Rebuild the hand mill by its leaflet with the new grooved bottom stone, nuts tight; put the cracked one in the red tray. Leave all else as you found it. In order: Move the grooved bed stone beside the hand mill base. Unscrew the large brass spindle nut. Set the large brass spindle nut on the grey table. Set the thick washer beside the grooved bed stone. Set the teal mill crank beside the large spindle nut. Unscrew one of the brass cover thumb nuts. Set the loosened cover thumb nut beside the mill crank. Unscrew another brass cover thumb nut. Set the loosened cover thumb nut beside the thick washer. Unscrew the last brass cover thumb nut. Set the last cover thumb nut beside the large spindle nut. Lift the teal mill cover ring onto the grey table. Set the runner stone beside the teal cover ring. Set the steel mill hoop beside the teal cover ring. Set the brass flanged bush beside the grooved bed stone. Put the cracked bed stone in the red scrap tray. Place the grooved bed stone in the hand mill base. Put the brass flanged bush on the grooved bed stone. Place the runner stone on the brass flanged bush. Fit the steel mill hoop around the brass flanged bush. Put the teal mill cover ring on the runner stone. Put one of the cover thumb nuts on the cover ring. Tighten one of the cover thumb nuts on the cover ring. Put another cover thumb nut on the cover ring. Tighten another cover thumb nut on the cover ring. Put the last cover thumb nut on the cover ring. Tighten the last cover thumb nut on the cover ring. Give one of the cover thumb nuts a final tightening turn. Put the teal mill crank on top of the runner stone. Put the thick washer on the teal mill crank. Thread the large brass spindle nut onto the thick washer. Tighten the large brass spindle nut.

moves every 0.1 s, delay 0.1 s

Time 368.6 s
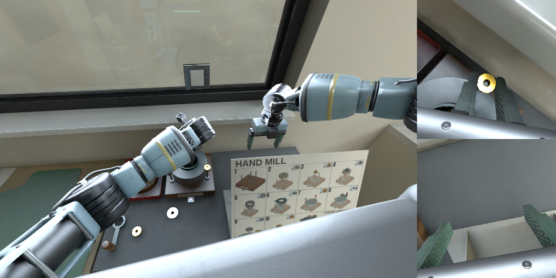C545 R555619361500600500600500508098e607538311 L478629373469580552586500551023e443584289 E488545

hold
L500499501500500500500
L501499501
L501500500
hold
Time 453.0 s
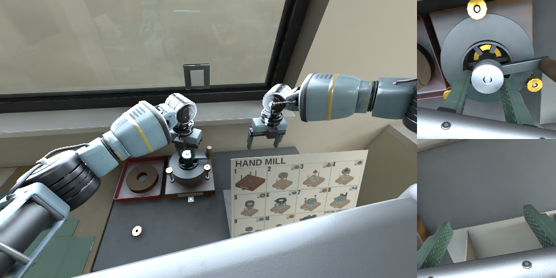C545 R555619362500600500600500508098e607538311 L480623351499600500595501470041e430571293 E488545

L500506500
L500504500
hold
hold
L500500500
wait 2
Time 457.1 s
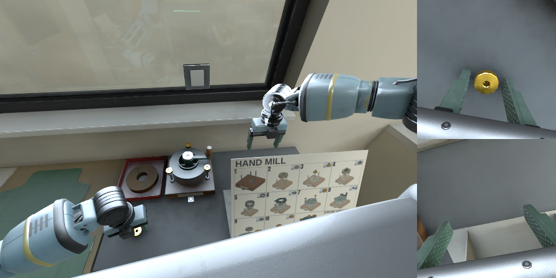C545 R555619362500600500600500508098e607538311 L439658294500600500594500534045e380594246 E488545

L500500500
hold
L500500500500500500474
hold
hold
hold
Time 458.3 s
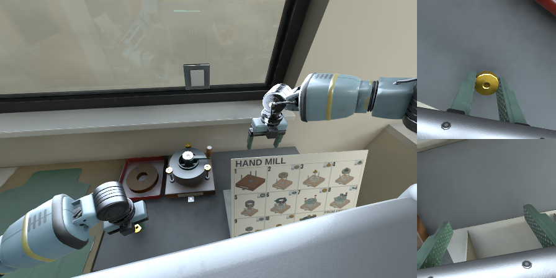C545 R555619362500600500600500508098e607538311 L442650298500600500591500542029e381593251 E488545

L526460536499477500500
L528460538499475500500
L528462539500474500500e529485543
L529464539501473500500e524470545
L529465540501473500500e525463544
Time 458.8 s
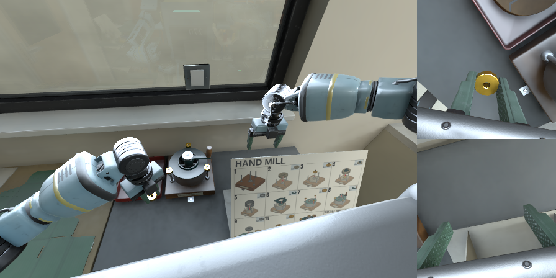C545 R555620362500600500600500508098e607538311 L456629318500600500562501579029e396587273 E488545

L530466541500472500500e531468539
L531467542500472500500e536468536
L531470542500472500500e539469531
L531471544501471500500e544473526
L531476542501472500500e548478521
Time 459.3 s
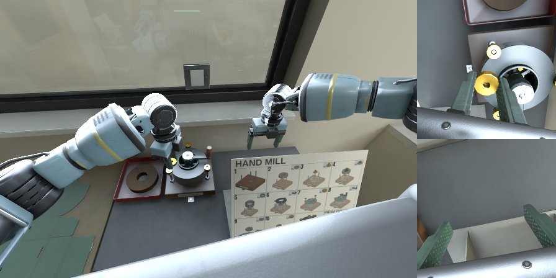C545 R555619362500600500600500508098e607538311 L473612341500600499513501599029e417570291 E488545

L524488533501478500500e540485514
L517498523501485500500
L508502511501492500500
hold
hold
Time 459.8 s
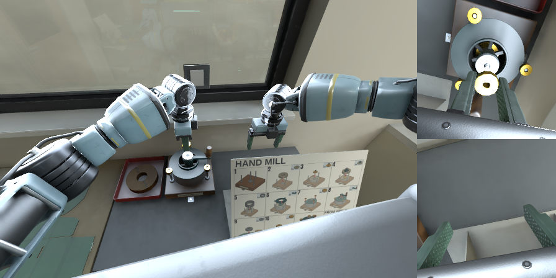C545 R555619362500600500600500508098e607538311 L481609352500600500488500599029e430565295 E488545

L499501500
hold
L500503500
L500504500500499500500
L499505500
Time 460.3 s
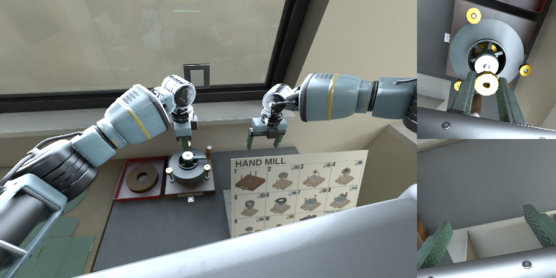C545 R555619362500600500600500508098e607538311 L481610352500600500488500599029e430566295 E488545

L499505500
L500506500
L500506500
L500506500
L500505500
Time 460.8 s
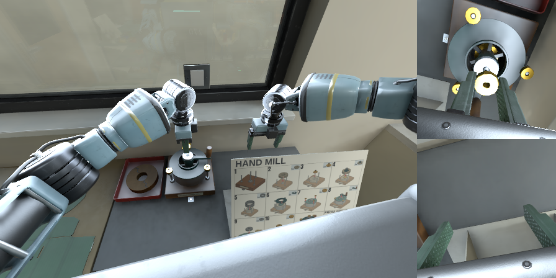C545 R555619362500600500600500508098e607538311 L480613352500600500488500599029e430567295 E488545

L500505500
L500505500
L500505500
L500505500
L500506500
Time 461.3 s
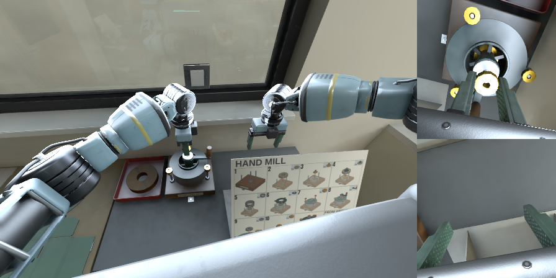C545 R555619362500600500600500508098e607538311 L480616352500600500488500599029e430569294 E488545

L500506500
L500505500
L500505500
L501505500
L501505500
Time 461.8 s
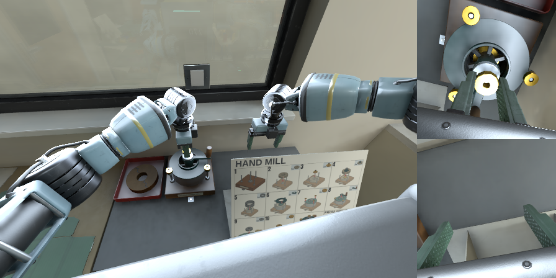C545 R555619362500600500600500508098e607538311 L480619352500600500488500599029e431570294 E488545

L500505500
L499506500
L499506500
L500505500
L500500500
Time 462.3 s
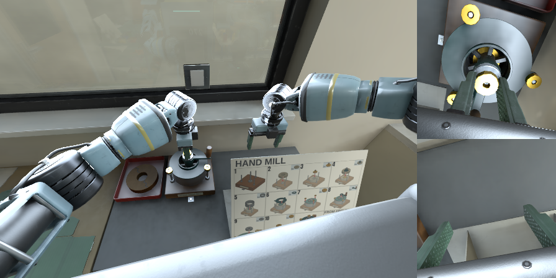C545 R555619362500600500600500508098e607538311 L481621352500600500488500599029e431571294 E488545

hold
hold
hold
hold
hold
L500500500500523500500
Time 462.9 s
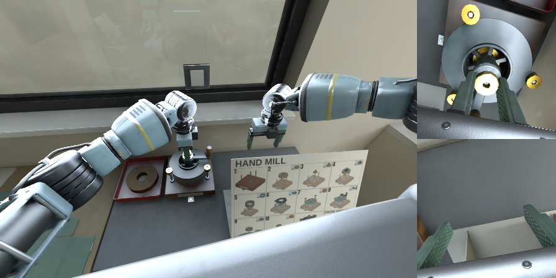C545 R555619362500600500600500508098e607538311 L481621352500600500488500599029e431571294 E488545

L499500501500546500500
L499500501500555500500
L499500501500555500500e497492502
L499500501500556500500
L499500500500556500500
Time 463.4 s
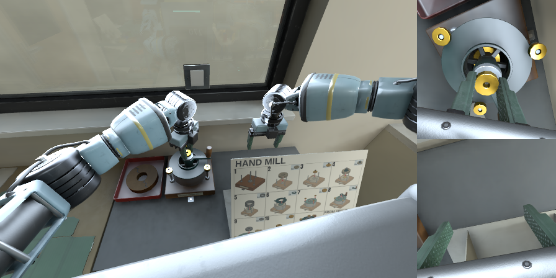C545 R555619362500600500600500508098e607538311 L481621352500600500567500575029e430568294 E488545

L499500500500555500500
L499500501500556500500e498492502
L499500501500556500500
L499500501500555500500
L499500501500555500500
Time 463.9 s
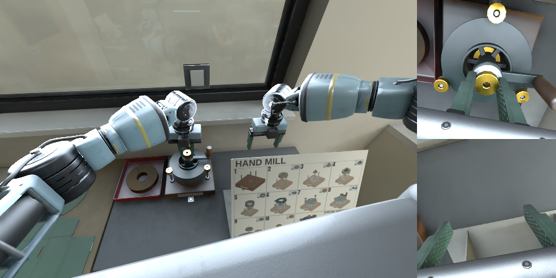C545 R555619362500600500600500508098e607538311 L481621352500600500598500480029e429565295 E488545

L499500501500555500500
L499500501500556500500e498493501
L499500501500557499500
L499500501500556500500
L499500501500556500500
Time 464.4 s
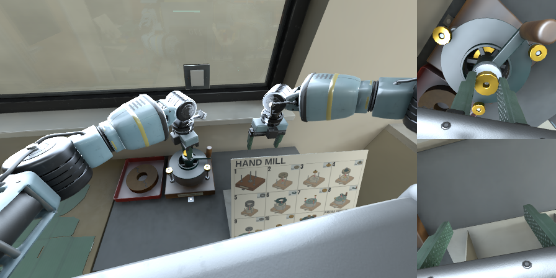C545 R555619362500600500600500508098e607538311 L481621352500600500534500406029e428563296 E488545

L499500501500556500500
L499500501500556500500e499494501
L499500501500556500500
L499500501500556500500
L499500501500555500500
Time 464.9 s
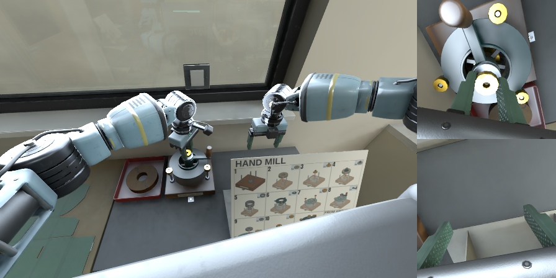C545 R555619362500600500600500508098e607538311 L481621352500600500436500423029e428561296 E488545

L499500501500556500500e500495501
L499500501500555500500
L499500501500555500500
L499500501500556500500
L499500501500552500500e500496500
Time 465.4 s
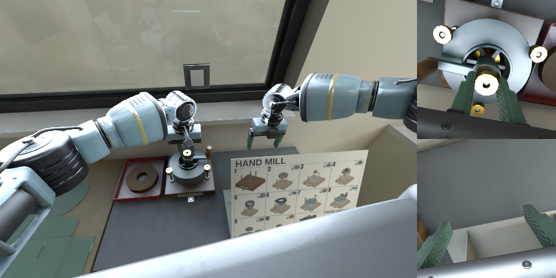C545 R555619361500600500600500508098e607538311 L481621351500600500401500516029e428560296 E488545

L499500501500533500500
L499500501500512500500
hold
hold
L499500501500500500511
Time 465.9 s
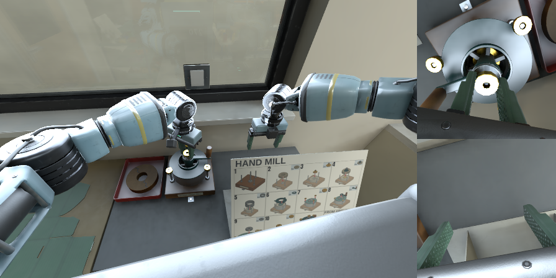C545 R555619362500600500600500508098e607538311 L481622352500600500415500553029e428559296 E488545

hold
hold
hold
L501500499500487500500
L501500499500465500500
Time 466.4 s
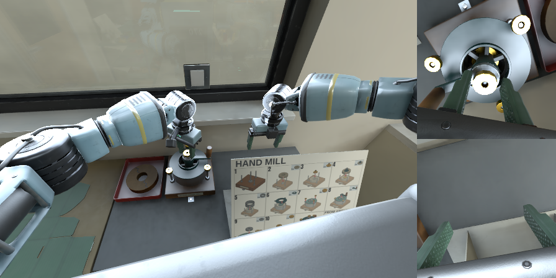C545 R555619362500600500600500508098e607538311 L480622352500600500412500547040e428559296 E488545

L500500500500449500500
L500500500500443500500e499501500
L500500500500442500500
L500500500500443500500
L500500500500443500500
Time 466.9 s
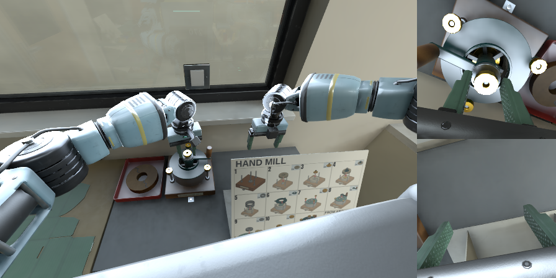C545 R555619361500600500600500508098e607538311 L480621351500600500414500450040e428561296 E488545

L500500500500444500500e501501499
L500500500500443500500
L500500500500443500500
L500502499499443500500
L500500500499443500500e501502501
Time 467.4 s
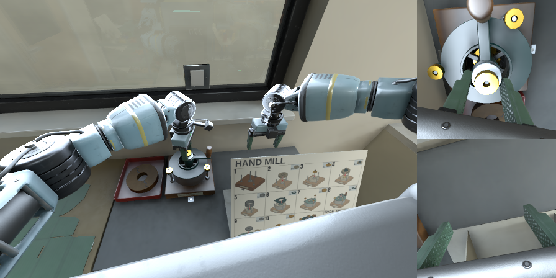C545 R555620362500600500600500508098e607539311 L480622352500600500501500400040e428563296 E488545

L500499501500443500500
L500500500500443500500
L500500500500443500500
L500500500499443500500e502503499
L501500500500443500500
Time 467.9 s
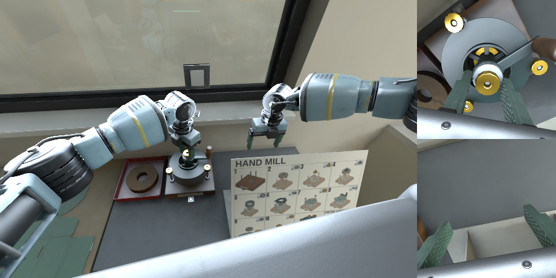C545 R555619362500600500600500508098e607538311 L480622352500600500588500452040e429565295 E488545

L500500500500443500500
L500501499499443500500
L500500500499443500500e501503500
L500500500500443500500
L499500500500444500500
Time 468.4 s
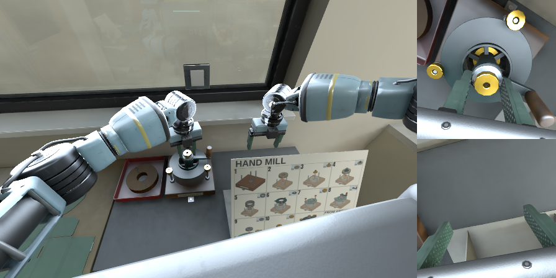C545 R555619361500600500600500508098e607538311 L481622351500600500585500553040e429567294 E488545

L500500500500444500500
L500500500500443500500
L500500500500442500500e503504499
L500500500499443500500
L500500500500456500500
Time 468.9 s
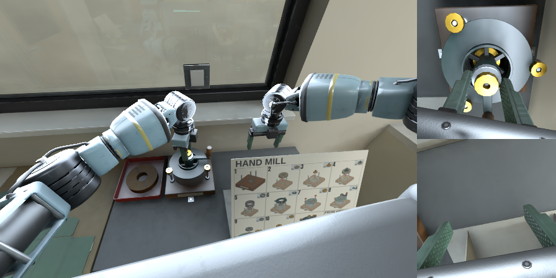C545 R555619362500600500600500508098e607538311 L480621352501600500496500600040e431571294 E488545

L501501499500479500500
L500500500500494501500
hold
hold
L500500500500501500480
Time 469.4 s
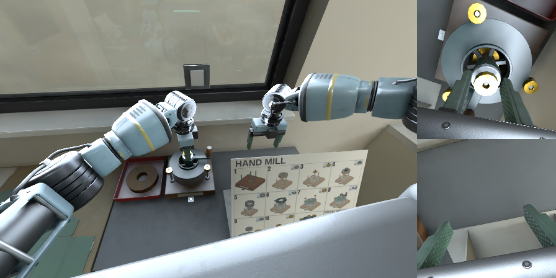C545 R555620362500600500600500508098e607539311 L480622352500600500477500597040e431572294 E488545

hold
hold
hold
L500500500500512500500
L500500501500535499500
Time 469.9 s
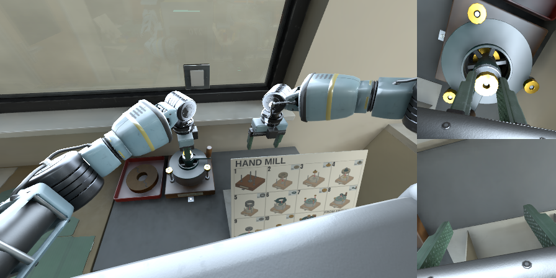C545 R555620362500600500600500508098e607539311 L480622352500600500483500599029e431572294 E488545

L500500501500552499500
L500500500500557500500e496491503
L500500500500557500500
L500500500500557500500
L500500500500556500500
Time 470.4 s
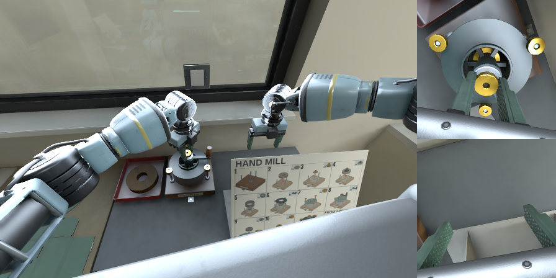C545 R555619361500600500600500508098e607538311 L480622352500600500575500566029e430568294 E488545

L500500500500557499500
L500500500500557499500e497492501
L500500500500557500500
L500500500500557500500
L499500500500557500500
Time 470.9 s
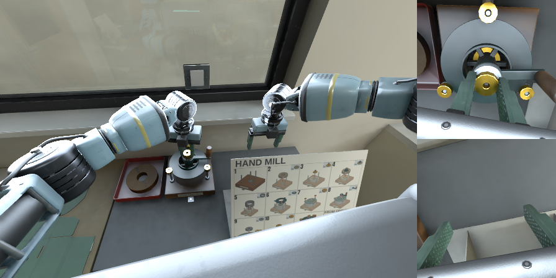C545 R555620362500600500600500508098e607539311 L481622352500600500595500467029e429565295 E488545

L499500500500557500500
L499500500500557500500e497494501
L499500500500557500500
L499500500500557500500
L499500500500557500500
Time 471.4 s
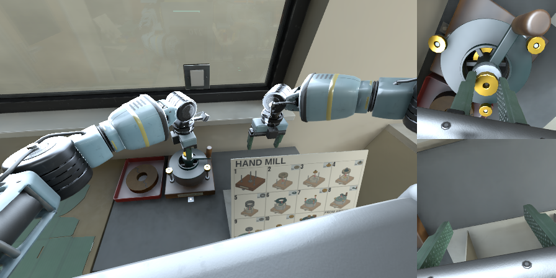C545 R555619361500600500600500508098e607538311 L481622352500600500518500402029e429563296 E488545

L499500500500557500500e499494501
L499500501500557500500
L499500501500557500500
L499500501500557500500
L499500501500557500500
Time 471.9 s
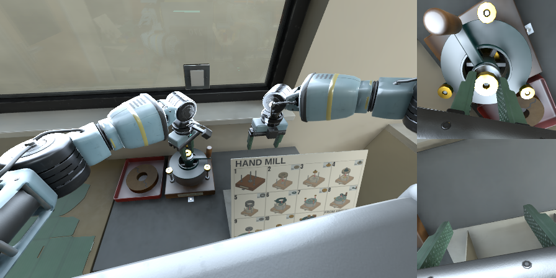C545 R555619362500600500600500508098e607538311 L481622351500600500423500436029e428561296 E488545

L499500501500557500500e499494501
L499500501500557500500
L499500501500558500500
L499500501500557500500
L499500501500544500500
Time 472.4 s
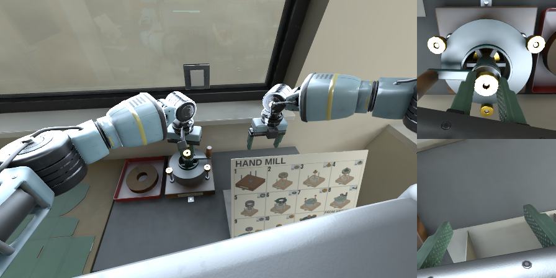C545 R555619362500600500600500508098e607538311 L481622351500600500407500536029e428560296 E488545

L500500501500522500500
hold
hold
L500500501500500500511
hold
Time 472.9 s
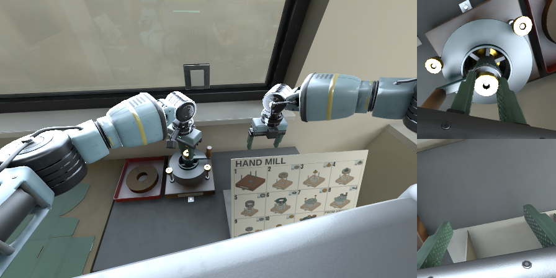C545 R555619362500600500600500508098e607538311 L480622351500600500415500553037e428560296 E488545

hold
hold
L500500500500496500500
L500500500500476500500e500498500
L500500500500455500500
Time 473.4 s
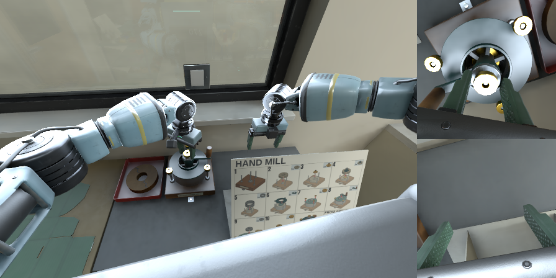C545 R555619362500600500600500508098e607538311 L480622352500600500409500540040e428559296 E488545

L500500500500445500500
L500501500500443500500
L500500500500443500500e500501500
L501500500500444500500
L500500500500443500500
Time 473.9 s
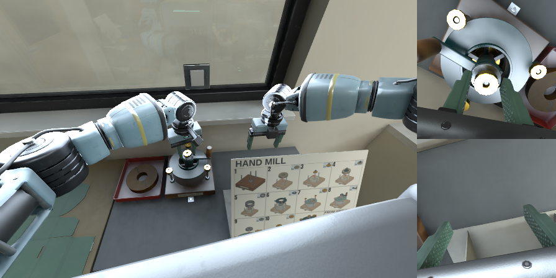C545 R555619362500600500600500508098e607538311 L480622352500600500419500442040e428561296 E488545

L500500500500443500500
L500500500500443500500e501502500
L500500500500443500500
L500500500500443500500
L500500500499444500500
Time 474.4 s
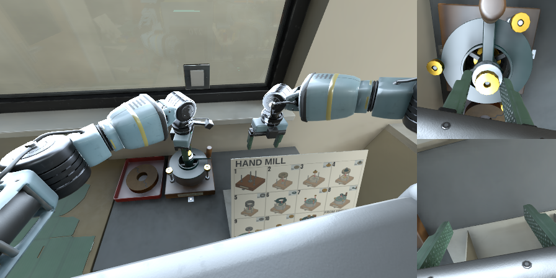C545 R555620362500600500600500508098e607539311 L480622352500600500510500401040e428563296 E488545

L500500500499443500500e501502500
L500500500500443500500
L500500500500443500500
L500500500500443500500
L500500500500443500500e501503499
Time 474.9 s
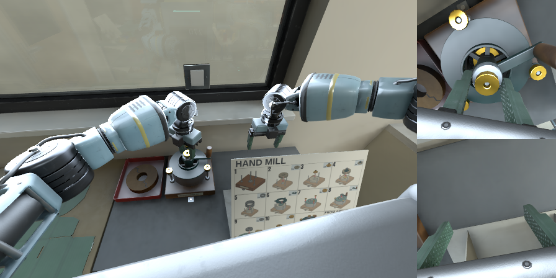C545 R555619362500600500600500508098e607538311 L481622352500600500592500460040e429565295 E488545

L500501500500442500500
L500500500500444500500
L500501500500444500500
L500500500500443500500e501504499
L500500500500443500500
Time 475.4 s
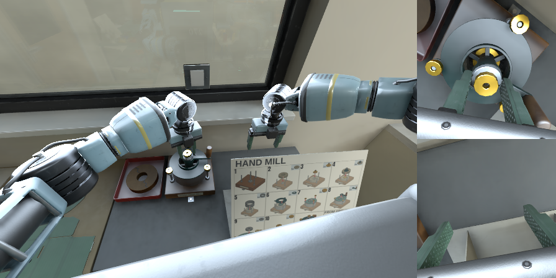C545 R555620362500600500600500508098e607539311 L481622352500600500579500561040e430568294 E488545

L500499500500443500500
L500500499500443500500
L500500500500443500500e501506499
L500501500500448500500
L500500500500467500500
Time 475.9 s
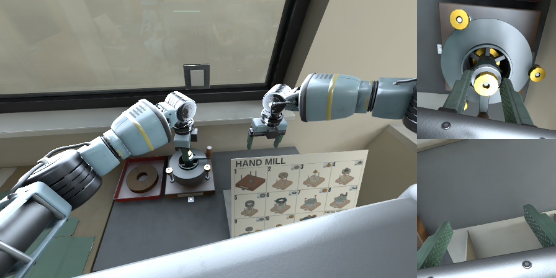C545 R555619361500600500600500508098e607538311 L480622352500600500488500599040e431571293 E488545

L501500500500488500500
hold
hold
L499500500500500500480
hold
